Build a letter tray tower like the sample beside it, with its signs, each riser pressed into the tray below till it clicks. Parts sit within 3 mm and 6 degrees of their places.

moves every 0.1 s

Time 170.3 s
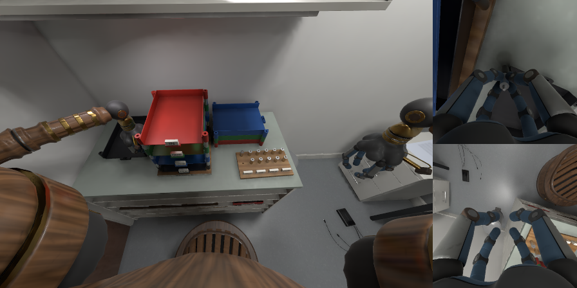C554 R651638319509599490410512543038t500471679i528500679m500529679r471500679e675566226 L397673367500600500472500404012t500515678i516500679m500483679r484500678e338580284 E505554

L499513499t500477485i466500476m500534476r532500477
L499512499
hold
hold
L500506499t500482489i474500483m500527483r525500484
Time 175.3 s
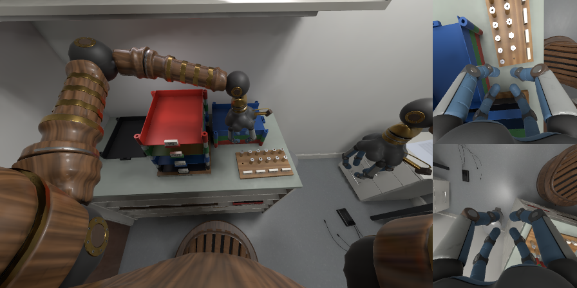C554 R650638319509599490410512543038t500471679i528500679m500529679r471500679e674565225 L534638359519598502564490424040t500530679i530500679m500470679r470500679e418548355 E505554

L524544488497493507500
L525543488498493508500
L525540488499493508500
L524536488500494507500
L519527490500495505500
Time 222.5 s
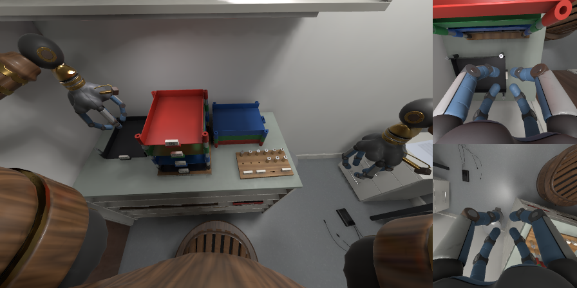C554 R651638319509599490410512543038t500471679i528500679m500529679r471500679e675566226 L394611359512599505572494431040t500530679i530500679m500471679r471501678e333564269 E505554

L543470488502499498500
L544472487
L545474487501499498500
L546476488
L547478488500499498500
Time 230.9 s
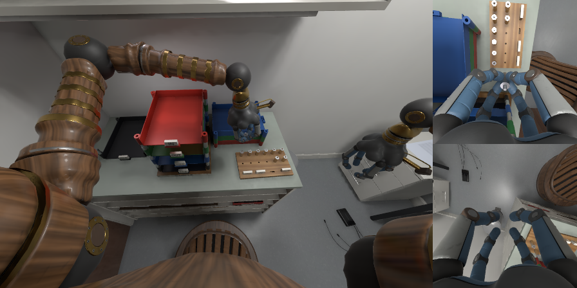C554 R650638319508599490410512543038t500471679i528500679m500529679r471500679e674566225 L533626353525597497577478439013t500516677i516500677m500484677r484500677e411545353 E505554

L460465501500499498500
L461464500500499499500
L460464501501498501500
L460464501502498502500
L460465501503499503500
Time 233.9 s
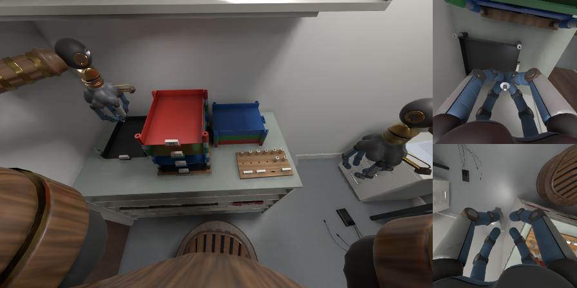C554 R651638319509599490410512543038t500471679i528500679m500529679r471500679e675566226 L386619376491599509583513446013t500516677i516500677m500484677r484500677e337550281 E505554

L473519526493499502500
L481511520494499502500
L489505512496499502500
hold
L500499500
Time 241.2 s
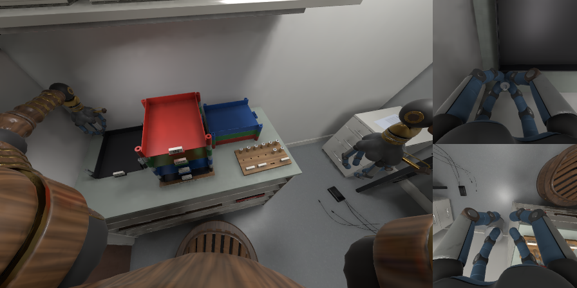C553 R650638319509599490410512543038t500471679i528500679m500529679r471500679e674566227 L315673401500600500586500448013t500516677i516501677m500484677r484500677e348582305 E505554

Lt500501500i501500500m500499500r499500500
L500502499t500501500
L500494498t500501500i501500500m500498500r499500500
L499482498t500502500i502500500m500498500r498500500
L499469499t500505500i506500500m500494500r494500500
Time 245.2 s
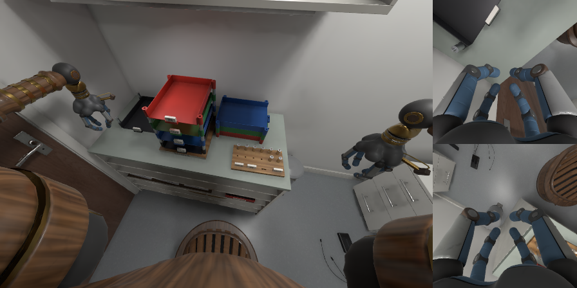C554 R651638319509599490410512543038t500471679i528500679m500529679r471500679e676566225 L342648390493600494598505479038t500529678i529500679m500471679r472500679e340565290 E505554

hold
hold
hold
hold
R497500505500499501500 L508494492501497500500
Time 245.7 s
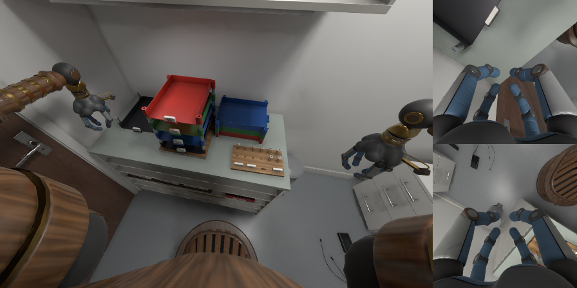C554 R651639319509599490410512543038t500471679i528500679m500529679r471500679e675566226 L342648390493600494598505479038t500529678i529500679m500471679r472500679e340565290 E505554

R493501512501497501500 L518487484501493501500
R489502519502495502500 L528482478502490501500
R487502524502494502500 L535480473502487501500
R486502526501494502500 L539480471501487501500
R486502526501494503500 L541482471500488501500
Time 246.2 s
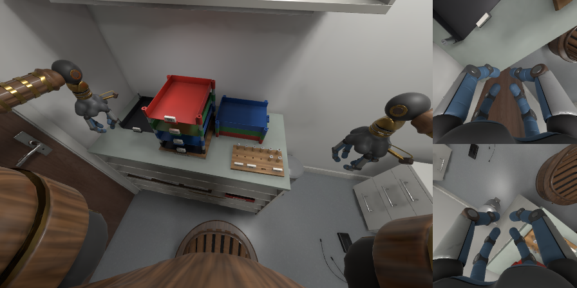C554 R645640331506600493407508535038t500471679i528500679m500529679r471500679e676569237 L358639378491600496600509498038t500528678i529500679m500471679r472500679e336559281 E505554

R485502525502494503500e499504526 L543484471500488501500
R486501524502494502500e499502524 L545485472500488500500
R486501524502494502500e498502526 L544486472499489500500
R486501524502495502500 L545488472499490501500
R487501524502495502500 L547489474499490501500
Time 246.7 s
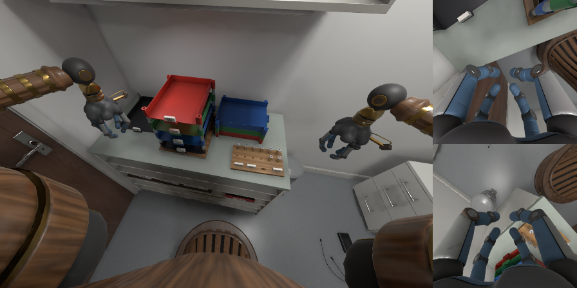C554 R636641345502600495403503524038t500471679i528500679m500529679r471500679e675570251 L382631363489599495597512520038t500528678i529500679m500471679r472500679e336553277 E505554

R487501524503494502500 L547490475499490501500e505494514
R486501524503494502500 L547492475499490502500e506495518
R486500524502495502500 L548493476499490502500
R486500524502495502500 L549493477499490502500
R486500524502494502500 L549494478499491502500
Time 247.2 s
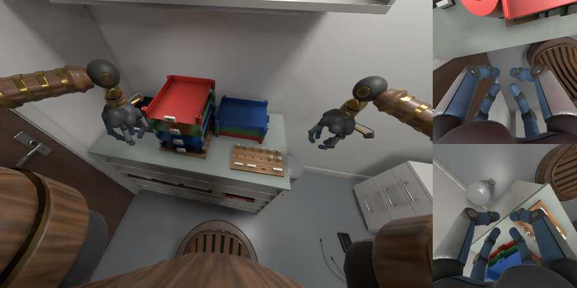C554 R628642359498600499401498513038t500471679i528500679m500529679r471500679e672573264 L409627350485599492591516538038t500528678i529500679m500471679r472500679e340548287 E505554

R486500525502494501500 L550495479500491502500
R486500525503494501500e493501523 L550497480500490502500
R485500525503494502500e492500524 L550498482500489502500
R485500525503494502500 L551498483500489503500
R484500527503494502500 L552499484500489503500
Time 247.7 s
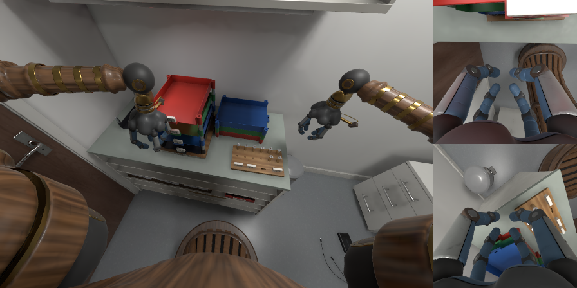C554 R620642374495600502400495501038t500471679i528500679m500529679r471500679e667574277 L436625340481598490580521556038t500528678i529500679m500471679r472500679e353542310 E505554

R484500527503494502500 L553500487501489503500
R483500528503494502500 L553502490502488503500
R483499529503494502500 L553503492502487503500
R481499531504493502500e485502527 L552504495503486504500e556500544
R480500532504492502500e484501528 L551505499505485504500
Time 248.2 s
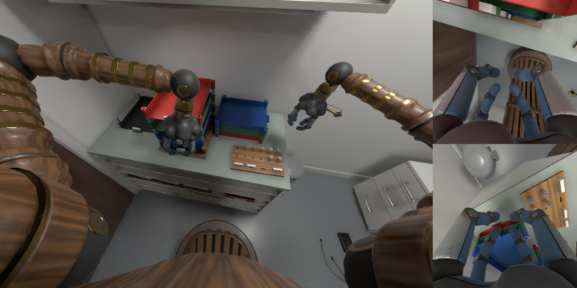C554 R610642391490599506401490488038t500471679i528500679m500529679r471500679e660576291 L466627335475596489563524574038t500528678i529500679m500471679r472500679e381538336 E505554

R480500532504493502500e483504527 L549506504506484504500
R480500532505493503500e483506525 L545507507506484504500
R481500531505493502500e483505523 L541508511507484503500
R481500529505493502500e482505524 L537509515508484503500
R481500529505493502500e482505522 L533509518508485503500
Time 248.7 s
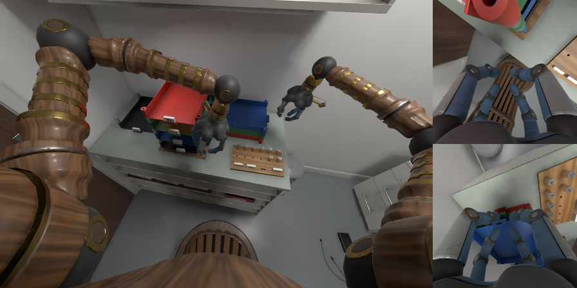C554 R599643409484598511404487473038t500471679i528500679m500529679r471500679e651578304 L490631341470595492534518592038t500528678i529500679m500471679r472500679e411537350 E505554

R482500528505494502500e481504523 L531509520509485502500
R482500528505494502500 L528510524509485502500
R482501527505494502500 L525510527509485502500
R482502527505494502500 L522510529509485502500
R483501527506494502500 L520510531510485502500
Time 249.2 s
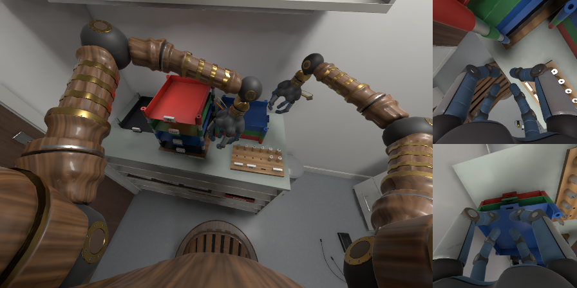C554 R589644425478596516409485461038t500471679i528500679m500529679r471500679e640580315 L506637355465594497505504600038t500528678i529500679m500471679r472500679e431539355 E505554

R483501527506494502500 L518510534510485501500
R483502526506494502500e479502518 L516510537510485501500
R482502526506494502500 L512511541510485501500
R482502527507495502500 L510510543510485501500
R481503527507495502500 L508510546510485500500
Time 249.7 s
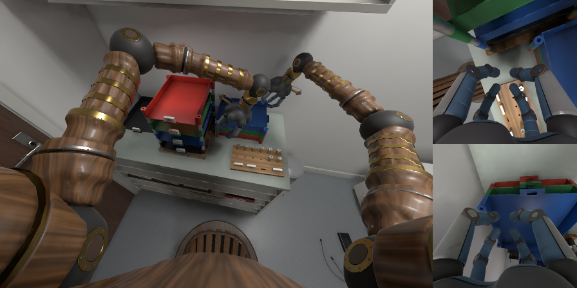C554 R580646441471593523415486449038t500471679i528500679m500529679r471500679e629583324 L515643377462592503475487596038t500528678i529500679m500471679r472500679e445543356 E505554

R482503526507494502500 L506510548510486500500
R483504524507494502500 L503509548510487500500
R484503522507495502500 L501507545509488500500
R488502516506497501500 L500505535507491499500
R492500510504498500500 L498503524505494499500
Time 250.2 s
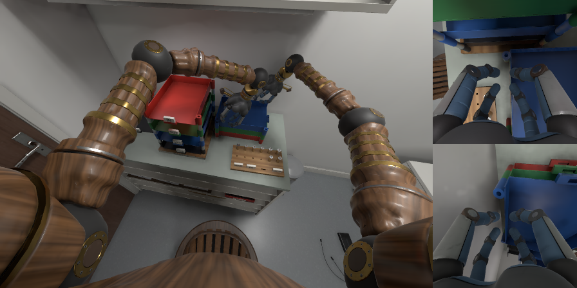C554 R571649454465589529422489439038t500471679i528500679m500529679r471500679e618586330 L518648402460591506452473584038t500528678i529500679m500471679r472500679e455550356 E505554

R495499504502499500500 L497500511
L498499502
hold
hold
hold
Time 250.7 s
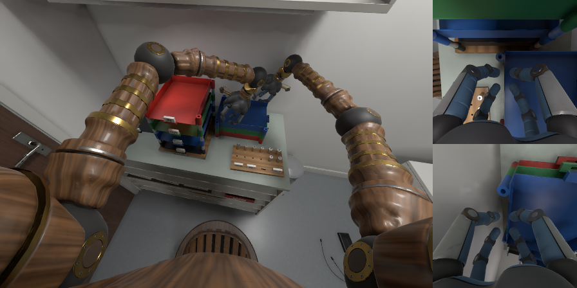C554 R570649456465588531422490438038t500471679i528500679m500529679r471500679e617586331 L517649405460591508450471582038t500528678i529500679m500471679r472500679e456550356 E505554

hold
R499499498 L498500499
hold
L498499499
hold
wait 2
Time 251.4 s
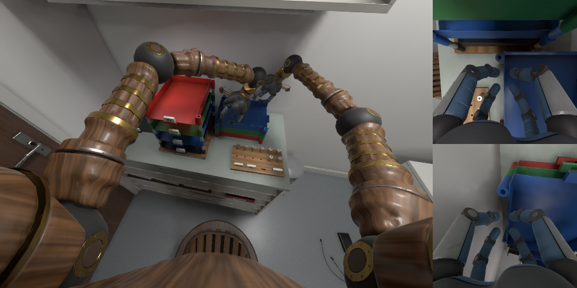C554 R570649456465588531422490438038t500471679i528500679m500529679r471500679e617586331 L517649405460591508451471582038t500528678i529500679m500471679r472500679e455550356 E505554

R498504499 L498505498
R498510499501501500500e494504503 L498511497
R498517498e494508502 L498517498
R499520498e491510503 L499521499
R499520499 L499520499
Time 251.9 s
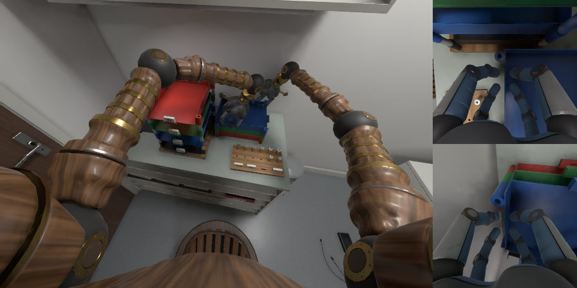C554 R570657456465588531422491439038t500471679i528500679m500529679r471500679e617589331 L517657405460591508450471582038t500528678i529500679m500471679r472500679e456555357 E505554

R499516499500500500500 L499517499
R499508498 L499509499
R498501498
hold
hold
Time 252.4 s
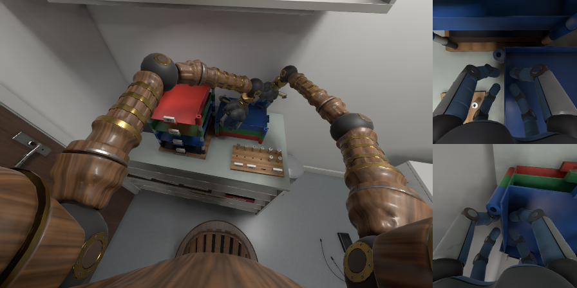C554 R570661456465588531422490439038t500471679i528500679m500529679r471500679e616592331 L517661405460591508451471582038t500528678i529500679m500471679r472500679e457558357 E505554

Rt500502500i497500500m500497500r503500500 Lt500498500i498500500m500503500r503500500
Rt500504500i495500500m500495500r505500500 Lt500496500i496500500m500505500r505500500
Rt500504500i494500500m500495500r505500500 Li496500500m500506500
Rt500504500i494500500m500494500r505500500 Lt500496501i495500501m500506500r505500500
Rt500504501i494500500m500494500r505500500 Lt500496501i495500500m500506500r505500500
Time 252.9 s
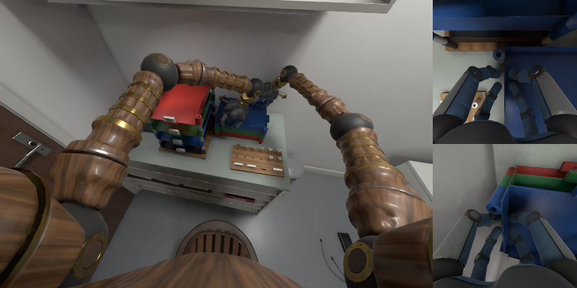C554 R570661456465588531422490439028t500476679i522500679m500523679r477500679e615592331 L517661405460591508451471582027t500524679i524500679m500477679r477500679e457558357 E505554

Rt500504501i494500500m500494500r505500500 Lt500496500i495500500m500506500r505500500
Rt500505500i494500500m500494500r506500500 Lt500494500i494500500m500506500r506500500
Rt500506499i494500499m500494499r506500499 Lt500494500i494500500m500506500r506500500
Rt500506499i496500499m500494499r506500499 Lt500495500i494500500m500506500r506500500
Rt500505500i499500499m500494500r506500500 Lt500494499i494500499m500507499r506500499
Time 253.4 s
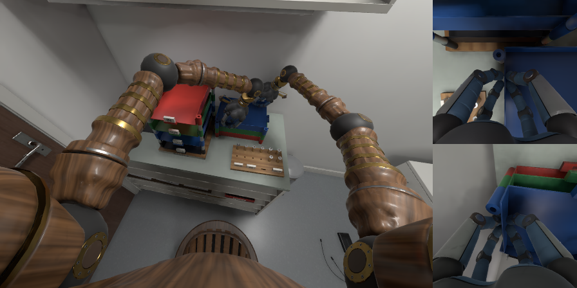C554 R570661456465588531422490439011t500484679i516500679m500514679r483500679e615592331 L517661405460591508451471582011t500516679i516500679m500485680r485500680e457558357 E505554

Rt500505500m500495500r501500500 Lt500494499i494500499m500507499r506500499
Rt500505500m500495500r499501499 Li494500500m500502499r502499500
Rt500503500m500500499r499501499 Lt500492496i488500493m499514492r513499493
Rt500516490i475500485m500474483r527501484 Lt500476483i465500473m499537471r536499472
Rt500531475i455500462m499454459r548501461 Lt500462467i449501447m499553446r552499447
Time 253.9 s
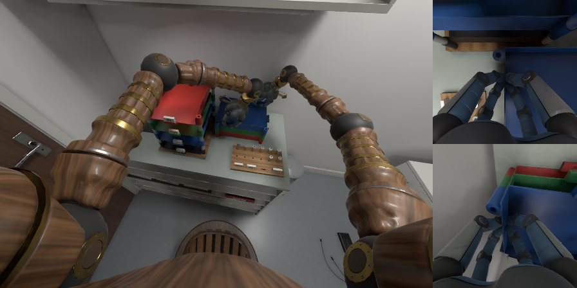C554 R570661456465588531422490439003t500488679i513501678m501511678r487498678e615592331 L517661405460591508451471582003t500511678i511499678m501489679r489501678e457558357 E505554

Rt500541461i445499442m499444438r557501440 Lt500460463i447501440m499556437r554499440
R500496498t500540463r553503444 L499496498i448501442m499555439r553499442
R502487495501502500500i449498444m499446440r552504445 L499487497500501500500t500462465r552499443
R505477490501505500500 L499477496500503500500m499555440
R512470479501509499500i449498445r552504446 L498469494500508500500t500463466i448502443
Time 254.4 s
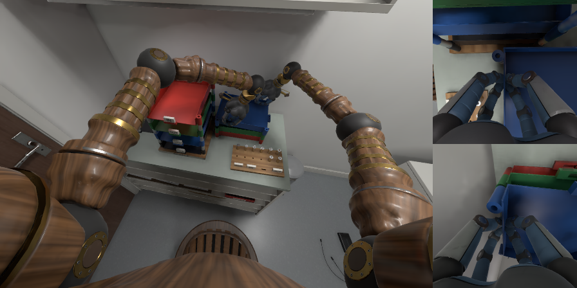C554 R572654452465588531420489441001t500489678i511502676m501510678r490497677e619590329 L517655404460591509454471584001t500510677i510499677m501490678r490501677e456554356 E505554

R517468469502513499500e542491474 L498466492500512499500
R518467465502515500500e543489470 L498465492500513499500
R517467464501515500500 L498466493500513500500
R515468463501515499500 L497468495500514500500
R513469462501516499500 L497469495500514499500
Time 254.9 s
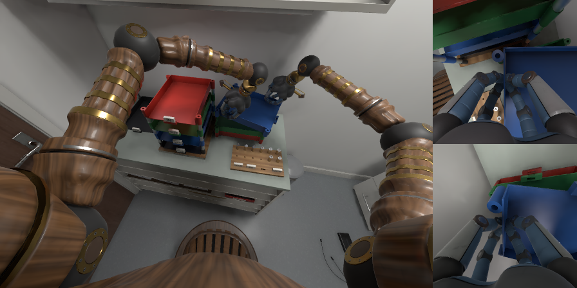C554 R582637434475588540407490464001t500489678i510502676m501510678r490497677e642584312 L516637402464591520478471593001t500510676i510499677m501490678r490501677e448540355 E505554

R511469461501516499500e526486474 L497468495499514499500
R509468460501516499500e523482476 L497467495499515500500
R507468459500516499500t500540463r551505447 L497467496500515500500
R505468459500517499500 L496468497500515499500r552498444
R502469459500517499500 L495469498499515499500e481492497
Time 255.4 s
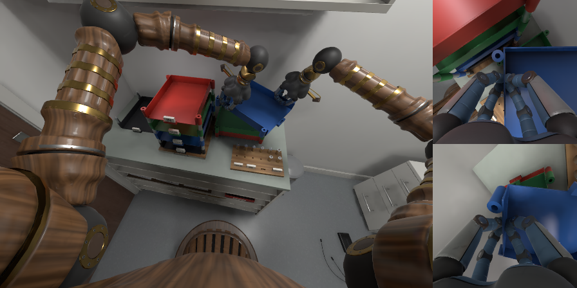C554 R587620412487588546401489493001t500489678i510502676m501510678r490497677e656576297 L515620401472591530506471595001t500510676i510499677m501490678r490501677e439528352 E505554

R498470459500517499500 L494469498499515500500e478503500
R495470459500518498500 L493469499500515500500e477500498
R491470458500518498500 L492470499500516499500e477501498
R487471459500518498500 L490471500500516499500e475507499
R482472460500518498500 L488472501500516500500
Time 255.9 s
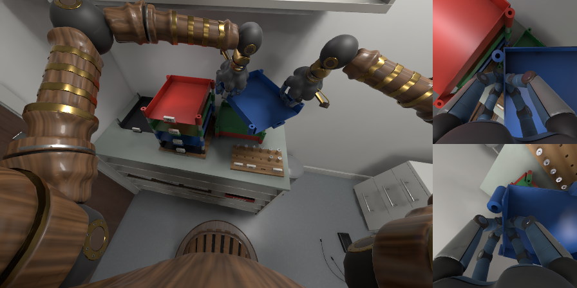C554 R584604390502588548403489524001t500489677i510502676m501510678r490497677e661565291 L511604401482591537535470589001t500510676i510499677m501490678r490501677e424527351 E505554

R475475462500517499500e491474514 L484474502499516500500
R470477465499517499500e485470523 L480476502499515499500e469504494
R463480469499516498500e477470533 L475480503500514499500e465516496
R457484474499515498500t501540462r551505448e470473540 L469484505500513500500e464513493
R454488479499514498500e463475544 L466488506499511500500e464505489
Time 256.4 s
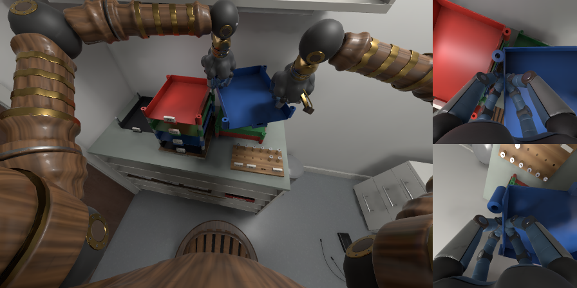C554 R566593373514588545414489549001t500489677i510503676m501510678r490497677e653551302 L499593404493591541559471575001t500510676i510499677m501490678r490501677e406529346 E505554

R452491482499512498500e458473544 L464491506499510500500t500463467i448503443m499555439r552497444
R451494485499511498500e454458538 L462493505500509500500
R450496488500510498500e449458536 L460495505500508499500
R449497490500509498500e446458532 L458496505499507499500
R448499492499508499500e444466530 L457498506499506500500
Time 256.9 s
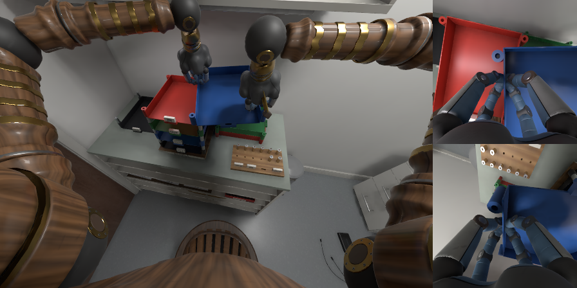C554 R539591366522588543423489563001t500489677i510503676m501510678r490498677e629532320 L478591408500591541570470565001t500510676i510499677m501490678r490501677e385531336 E505554

R449500494499508499500e443481531 L457499506500505500500
R450501496499507498500t501540462r550505449e442492531 L458500506500504500500
R450501497499506498500e442496528 L458500506499504500500
R450501496499506499500e442498524 L457501505499504500500
R450502497499506499500e442500521 L456501504500504501500
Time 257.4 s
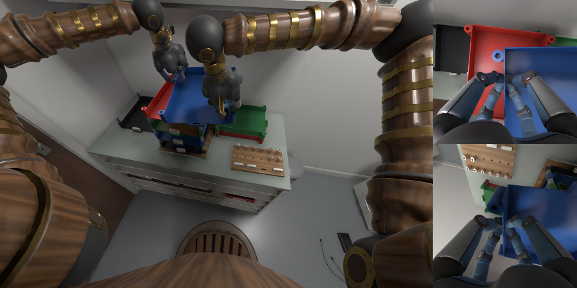C554 R511592365526588539429489570001t500489677i510503676m501510678r490498677e600525335 L454592411504591541576470558001t500510676i510499677m501490678r490501677e368536324 E505554

R451502497500505499500e442502518 L457500505500504501500
R451502498500505499500e443502514 L457499505500503500500
R451502498499505499500 L457499504500503500500i448504442r552496444
R451500498499505499500 L457498504500503500500
R452500498500505498500e442505505 L457497503500503500500
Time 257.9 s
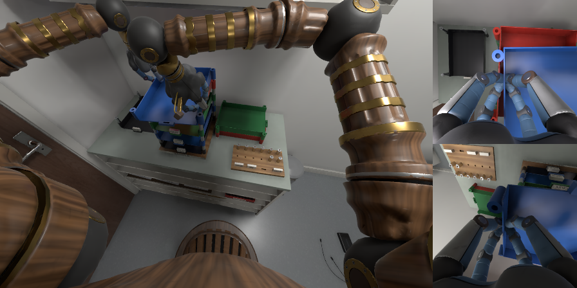C554 R483592364529588537435489575001t500489677i510503676m501510678r490498677e570527341 L430593415507591541579470553001t500510676i510499677m501490678r490501677e356542311 E505554

R452499497500504498500t501540461r550506450e442504501 L457497502500503501500
R451497496500505499500e443505498 L457495502500503501500
R453495495499505499500e444507496 L459493501499503501500
R456494495499505499500e447505493 L462492500499503501500
R466495495500504499500 L471493499500503500500
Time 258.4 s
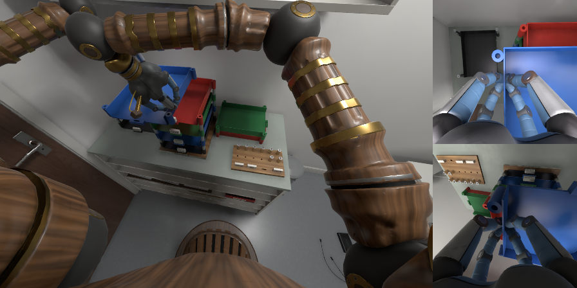C554 R457591362531588535440490579001t500489677i510503676m501510678r490498677e542528340 L407591416510591540583470548001t500510676i510499677m501490678r490501677e348545301 E505554

R478496496500503499500 L481494498500502500500
R491498497t501541462r550506451 L492495498
R500499499t501541461
R503499500t501540461 L502497499r552495444
Rt501541461
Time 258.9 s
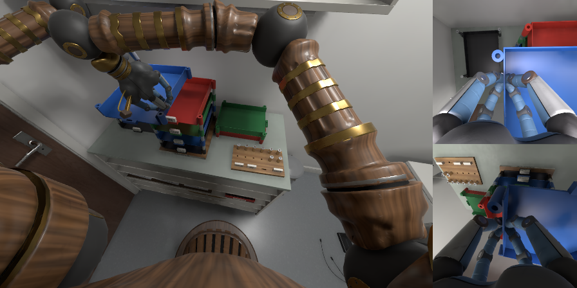C554 R453590362531588536440489579001t500489677i510503676m501510678r490498677e535528338 L404590416510591540583470547001t500510676i510499677m501490678r490501677e347546298 E505554

Rt501541461
Rt501541461r549506451 B505506503
Rt501541461 B515517508
Rt501541461 B524528513
Rt501541461r549506452 B531536517
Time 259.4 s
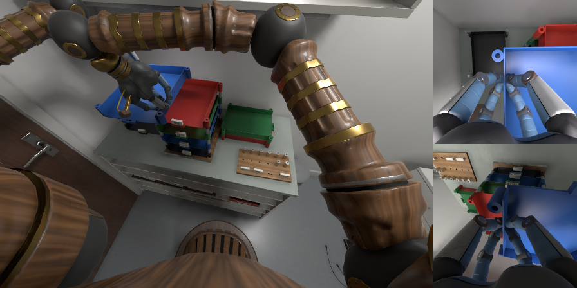C553 R451590363531588536440488579001t500489677i510503676m501510678r490498677e536529338 L402590417510591540583470547001t500510676i510499677m501490678r490501677e347547299 E505554

Rt501541461 B536542520
Rt501541461 B537543521
Rt501541461 B535540520
Rt501541461 B530534517
Rt501541461 B522526512
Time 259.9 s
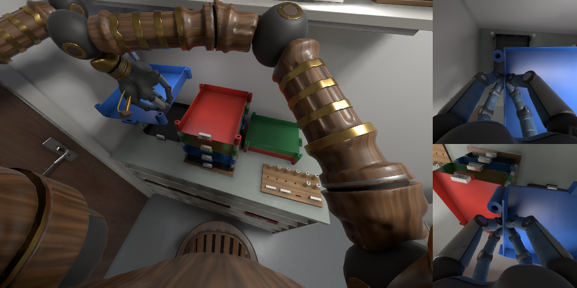C554 R453590361531588536440489579001t500489677i510503676m501510678r490498677e539528335 L404591416510591540583470547001t500510676i510499677m501490678r490501677e350546296 E505554

Rt501541461 Lt500464468i448505442m498555438r551494445 B512515507
Rt501541461
Rt501541461r549506453
Rt501541461
Rt502541461
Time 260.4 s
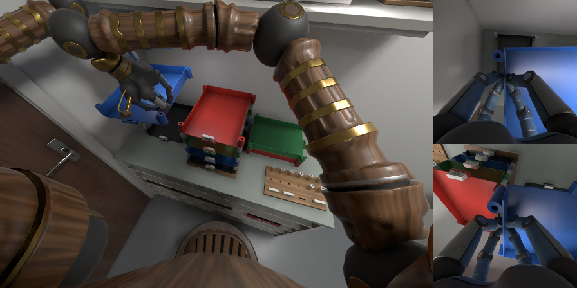C554 R453589361531588536440488579001t500489677i510503676m501510678r490498677e535528339 L404590416510591540583470547001t500510676i510499677m501490678r490501677e346546299 E505554

Rt502541461
Rt502541461
Rt502541461
Rt502541460
Rt502541461
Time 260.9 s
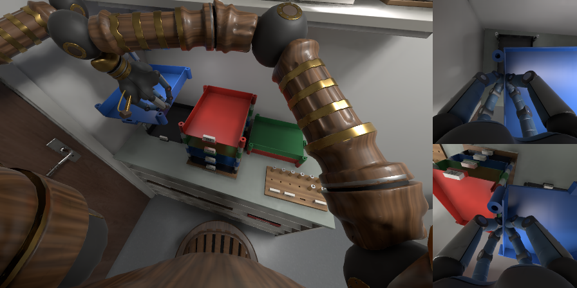C554 R453590361531588536440489579001t500489677i510503676m501510678r490498677e536528338 L404591416510591540583470547001t500510676i510499677m501490678r490501677e347546298 E505554

Rt502541461
R499503500500501500500t502541461 L500502500
R494512502500502500500t502541461r548507454e489507499 L498511505500502500500
R489522504500505499500t502541461e480504495 L497521510500504500500
R485531507500506499500t502541461e473509495 L495530515500505501500
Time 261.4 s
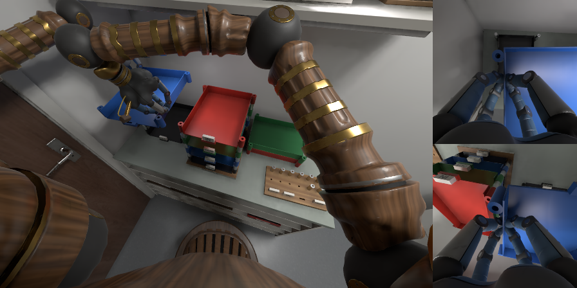C554 R449597363531588536443487581001t500490677i510503676m500510678r490498677e532529338 L402598420512591540585470543001t500510676i510499677m501490678r490501677e347550300 E505554

R484536511500507499500t502541461e473520497 L496535519500506501500i448505441r551493444
R487538514499507500500t502541461i450497446e474527499 L499538522500506501500
R491537518499506500500t502541460e480530500 L501537525500505501500
R496535522499504500500t502541460e484527500 L504535526500504501500
R500534525499503501500t502541461 L506533528500503502500
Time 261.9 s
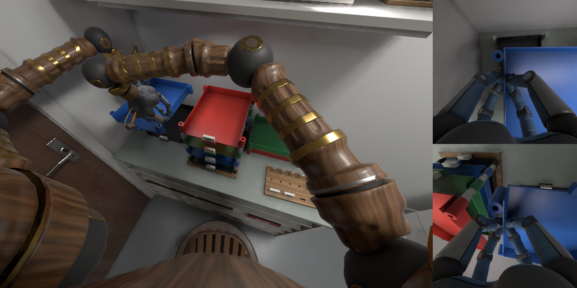C554 R443618374533589532451488586001t500490677i510503676m500510678r490498677e523541337 L402619434515591538589471535001t500510676i510499677m501490678r490501677e352562309 E505554

R505531528499503501500t502541461 L509530530499502503500
R510528532498501501500t502541461 L511527532499500503500
R515525534498500501500t502541461r548507455e502520504 L513524532499499503500
R518523535498499501500t502541461e505515503 L513522531499498503500
R519521534498498502500t502541460 L514520530499497502500
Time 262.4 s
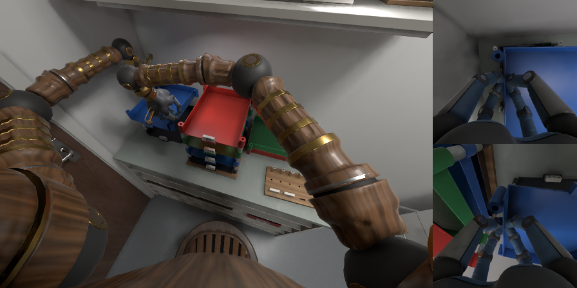C554 R449633392530591529450488586001t500489677i510503676m501510678r490498677e526551340 L407634453511593536590475537001t500510676i510499677m501490678r490501677e366568326 E505554

R520521534499498501500t502541460 L513520528499496502500i448506441m498555437r551492445
R519523533499497500500t502541460 L512521527499496502500
R516526532499497500500t502541460 L509525525500496502500
R511530527499498499500t502541460 L505530522500497501500
R505531521500499499500t502541460 L502530517500498500500
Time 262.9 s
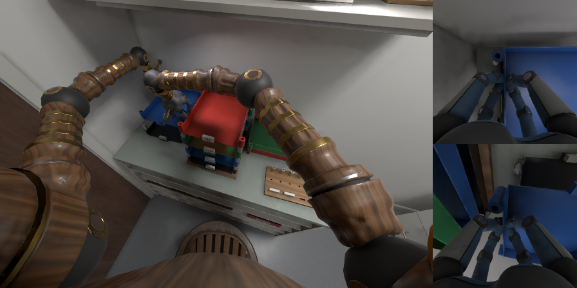C554 R456649410526592530445489583001t500489677i510503676m500510678r490498677e530562342 L410649468507594534587477543001t500510676i510499677m501490678r490500677e383574339 E505554

R500526512500500499500t502541460 L499525510
R499516506t502541460r547507456 L498516504501500501500
R500506501t502541460 L500505499
Rt502541460
Rt502541460 L502497497
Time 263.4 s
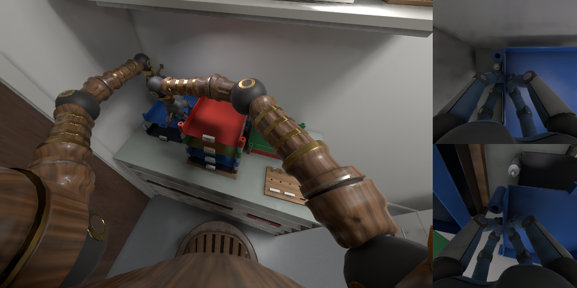C554 R456655413526592531445488582001t500489677i510503676m500510678r490498677e527568341 L410656470507593535587477543001t500510676i510499677m501490678r490501677e388579342 E505554

Rt502541460
R499499497t502541460 L500499496
R494500492t502541460 L495499491
R490500487t502541460 L491499487
R489499487t502541460 L491499486
